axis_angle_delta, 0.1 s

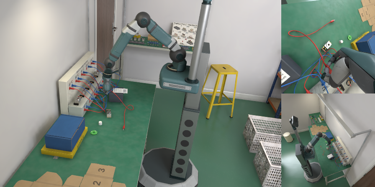R 525 138 944, 33 -52 -79, -20 78 -60, 1, tips 20 34 106, 19 54 109, 7 45 62. Base. Camera -4 1718 1824, 15 -87 -47, -97 -21 8

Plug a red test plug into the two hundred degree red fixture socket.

position: 1.7 0.2 -3.2; rotation: 0.28 -0.58 -0.76 3.3; gripper: 0.0; thumb: 0.0 1.2 -0.6; index: 0.4 -1.6 -1.1; middle: 0.0 0.0 0.0
base: 0.0 0.0 0.0
